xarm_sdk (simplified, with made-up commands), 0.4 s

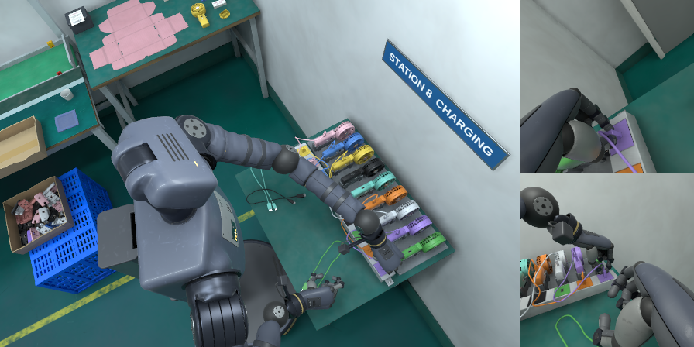R 346 -139 109, 48 58 -65, 86 -45 23, 13, tips 17 27 106, 17 67 107, 6 43 74, -10 41 66, -21 39 60. L 534 -150 60, 13 -1 -99, -32 95 -5, 0, tips 14 -41 123, 16 -57 125, 7 -45 63, -10 -43 56, -22 -42 51. Base. Camera 234 -307 1224, -1 47 -88, 96 -25 -14
right.set_servo_cartesian([346.1, -138.5, 108.6, 160.5, -46.1, 76.6])
right.set_gripper_position(116)
right.move_thumb(17.1, 27.1, 106.1)
right.move_index(17.2, 67.1, 107.4)
right.move_middle(6.0, 43.2, 73.8)
right.move_ring(-9.7, 40.6, 65.5)
right.move_little(-21.4, 39.4, 59.6)
left.set_servo_cartesian([533.9, -150.0, 60.5, -177.3, 7.0, -161.0])
left.set_gripper_position(0)
left.move_thumb(13.6, -40.6, 123.4)
left.move_index(16.1, -56.8, 125.3)
left.move_middle(6.7, -44.9, 63.2)
left.move_ring(-10.3, -43.1, 56.4)
left.move_little(-21.9, -42.0, 51.3)
base.move(0.0, 0.0, 0.0)

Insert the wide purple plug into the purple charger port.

right.set_servo_cartesian([320.6, -139.4, 95.2, 167.9, -39.5, 66.5])
right.set_gripper_position(108)
right.move_thumb(17.0, 27.5, 106.2)
right.move_index(17.3, 65.9, 107.9)
right.move_middle(5.7, 43.5, 73.6)
right.move_ring(-9.7, 40.6, 66.3)
right.move_little(-21.4, 38.4, 59.6)
left.set_servo_cartesian([534.3, -151.0, 65.8, -177.7, 6.9, -161.1])
left.set_gripper_position(91)
left.move_thumb(15.0, -28.4, 124.4)
left.move_index(15.0, -64.8, 125.0)
left.move_middle(6.7, -43.0, 70.9)
left.move_ring(-10.2, -41.2, 62.4)
left.move_little(-20.8, -39.9, 57.4)
